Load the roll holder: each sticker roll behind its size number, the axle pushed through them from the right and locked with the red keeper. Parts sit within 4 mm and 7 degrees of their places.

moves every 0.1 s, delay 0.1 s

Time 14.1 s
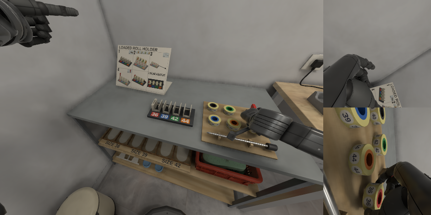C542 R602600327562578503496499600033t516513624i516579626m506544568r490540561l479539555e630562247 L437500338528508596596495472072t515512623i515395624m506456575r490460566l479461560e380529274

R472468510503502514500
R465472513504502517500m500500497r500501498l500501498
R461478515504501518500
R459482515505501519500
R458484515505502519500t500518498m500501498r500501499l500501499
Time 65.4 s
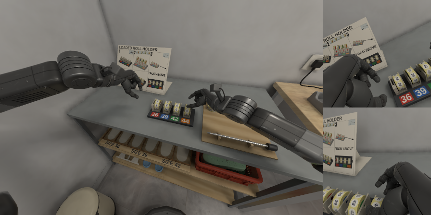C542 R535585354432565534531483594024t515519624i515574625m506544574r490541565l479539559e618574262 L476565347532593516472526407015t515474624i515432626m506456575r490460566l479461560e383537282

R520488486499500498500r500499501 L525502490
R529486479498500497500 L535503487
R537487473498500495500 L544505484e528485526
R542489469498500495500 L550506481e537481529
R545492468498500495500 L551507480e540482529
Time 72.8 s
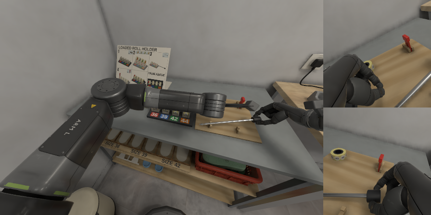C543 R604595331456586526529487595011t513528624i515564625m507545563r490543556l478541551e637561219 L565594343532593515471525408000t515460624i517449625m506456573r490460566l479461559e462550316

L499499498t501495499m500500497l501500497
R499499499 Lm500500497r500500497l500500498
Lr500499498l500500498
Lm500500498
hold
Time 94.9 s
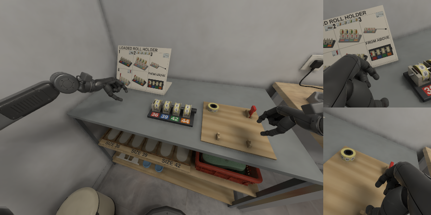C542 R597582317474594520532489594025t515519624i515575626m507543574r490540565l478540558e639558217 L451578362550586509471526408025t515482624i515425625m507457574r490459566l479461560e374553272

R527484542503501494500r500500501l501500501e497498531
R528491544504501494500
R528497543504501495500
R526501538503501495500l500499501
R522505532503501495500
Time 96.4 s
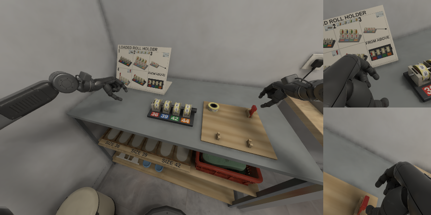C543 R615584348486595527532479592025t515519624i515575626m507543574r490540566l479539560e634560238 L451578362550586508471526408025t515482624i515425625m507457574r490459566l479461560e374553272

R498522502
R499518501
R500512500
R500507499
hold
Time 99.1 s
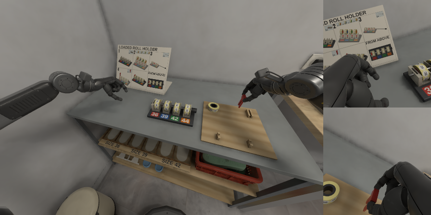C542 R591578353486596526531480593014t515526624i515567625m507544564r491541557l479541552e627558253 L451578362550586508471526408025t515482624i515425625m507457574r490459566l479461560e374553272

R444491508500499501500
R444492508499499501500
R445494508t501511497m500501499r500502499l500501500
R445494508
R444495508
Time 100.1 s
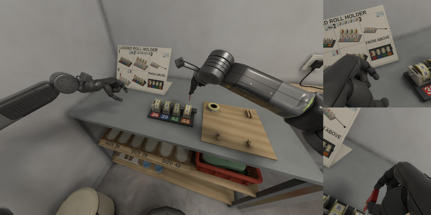C542 R530573363485596524530482594015t515526624i515567625m507546562r490543556l478542551e591551285 L451578362550586508471526408025t515482624i515425625m507457574r490459566l479461560e375553272

R445499508500499500500
R445501508
R446504507500500500500
R448507506500500501500e451485507
R459509505e461480502
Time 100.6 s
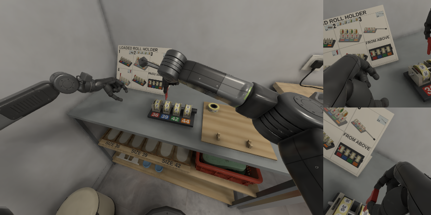C542 R500575367484596522530484594015t515526624i515567625m507546562r490543556l478542551e565546292 L451578362550586508471526408025t515482624i515425625m507457574r490459566l479461560e375553272

R472509504e470484500
R485507502e482493499
R495505500
hold
hold
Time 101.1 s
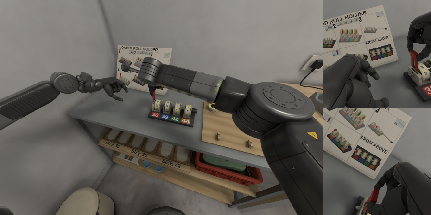C542 R489579369484596522530483594015t515526624i515567625m507546562r490543556l478542551e557543291 L451578362550586508471526408025t515482624i515425625m507457574r490459566l479461560e375553272

R501499499
hold
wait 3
R502499498
hold
hold
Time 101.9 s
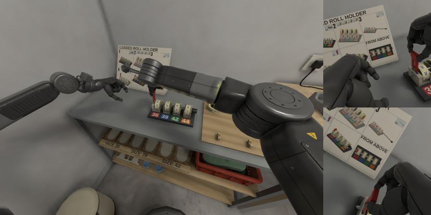C542 R490579369484596522530483594015t515526624i515567625m507546562r490543556l478542551e558543291 L451578362550586508471526408025t515482624i515425625m507457574r490459566l479461560e375553272

hold
R501499499499500500500
R501500499499501500500
R500501499499502501500
R500501499
hold
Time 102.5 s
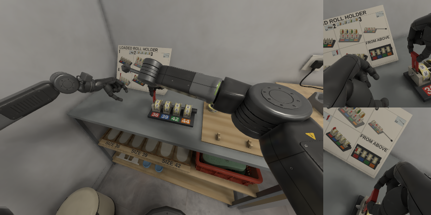C542 R489580369483596521532485594015t515526624i515567625m507546562r490543556l478542551e557543291 L451578362550586508471526408025t515482624i515425625m507457574r490459566l479461560e375553272

hold
R501499498
R501500498
hold
R501500499
hold
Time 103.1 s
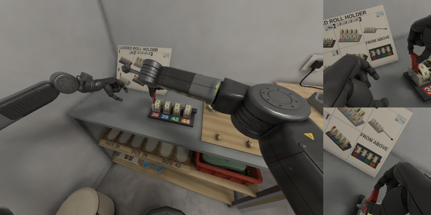C542 R489581369483596521532485594015t515526624i515567625m507546562r490543556l478542551e557543291 L451578362550586508471526408025t515482624i515425625m507457574r490459566l479461560e375553272

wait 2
R501500499
R501501499
R501502499
R501501498
R501500498
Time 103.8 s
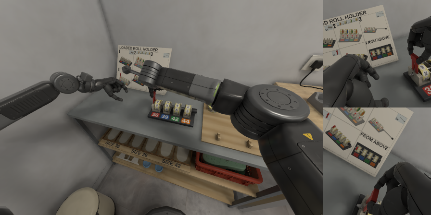C542 R489582369483596521532485594015t515526624i515567625m507546562r490543556l478542551e557544292 L451578362550586508471526408025t515482624i515425625m507457574r490459566l479461560e375553272

hold
R501499499
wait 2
R501501499
R501504499
R501508498
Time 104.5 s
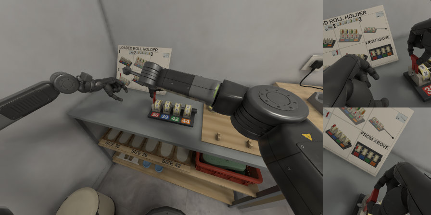C542 R490583369483596521532485594015t515526624i515567625m507546562r490543556l478542551e557545292 L451578362550586508471526408025t515482624i515425625m507457574r490459566l479461560e375553272

R501511498
R501513499
R501512499
R500510498
R500509498
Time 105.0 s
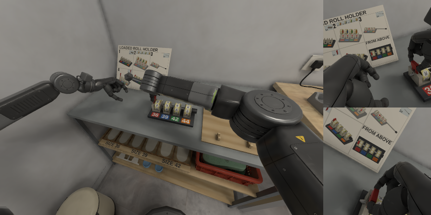C542 R490590369483596521532485594015t515526624i515567625m507546562r490543556l478542551e557548292 L451578362550586508471526408025t515482624i515425625m507457574r490459566l479461560e375553272

R501506499
R501503499
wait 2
R501499498
hold
R501499499t500508498i501492498
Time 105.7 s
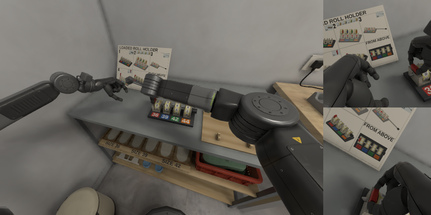C542 R490592369483596521532485594015t515526624i515567625m507546562r490543556l478542551e558549292 L451578362550586508471526408025t515482624i515425625m507457574r490459566l479461560e375553272

Rt500503500i500497500
Rt500499500i500501500
Rt500499500i500501500
Rt500498500i500502500
Rt500498500i500502500
R501498499t500495500i500506500m500499502r500499501l500499501
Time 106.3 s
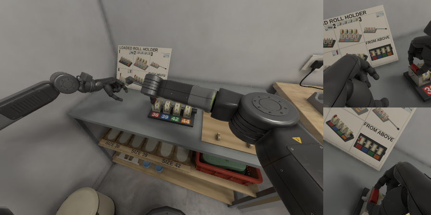C542 R490592369483596521532485594018t515524624i515569625m507546562r490543556l478542551e558549292 L451578362550586508471526408025t515482624i515425625m507457574r490459566l479461560e375553272

R501494498m500498506r500499502l500500503
R501487498m500498507r500498506l500499504
R504478495m500499507r500499504l501497504
R508471490m499500506r500498506l501498505
R515467481r500499505
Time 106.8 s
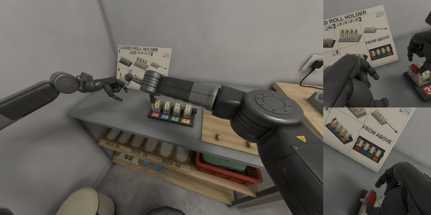C542 R491586368483596521532485594024t515519624i515574625m507543571r490541561l478539556e560545292 L451578362551586508471526408025t515482624i515425625m507457574r490459566l479461560e375553272

R521467473499500500500
R525470469m500500501r500500502l500500502
R524475469r500500501
R519482475
R512488483
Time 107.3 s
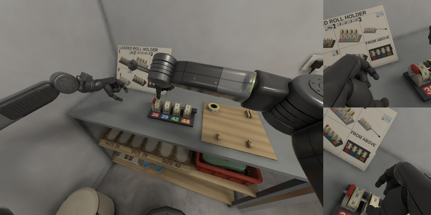C542 R501571354483596521532485594025t515519624i515575625m506543574r490540566l478539560e575536288 L451578362550586508471526408025t515482624i515425625m507457574r490459566l479461560e375553272

R506494492
R502497497
hold
hold
hold
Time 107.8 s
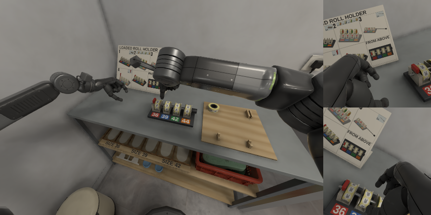C542 R503569352483596521532485594025t515519624i515575625m506543574r490540566l478539560e577535287 L451578362551586508471526408025t515482624i515425625m507457574r490459566l479461560e375553272

hold
hold
hold
hold
hold
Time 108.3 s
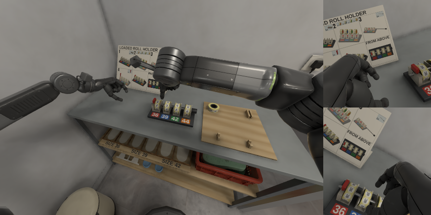C542 R503569352483596520532486594025t515519624i515575625m506543574r490540566l478539560e577535287 L451578362550586508471526408025t515482624i515425625m507457574r490459566l479461560e375553272

done
